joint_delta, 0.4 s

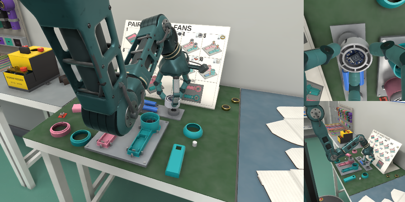R joints -25 8 113 -21 -86 -151, 445 125 72, 0 0 -100, -99 16 0, 47, tips 0 -31 152, 28 16 152, -27 15 152. Torso joints 678. Base. Camera -22 -266 422, 59 62 -51, 72 -69 0

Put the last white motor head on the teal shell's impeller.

R395442651340293675485t500509497i488494496m512493496 B500500500
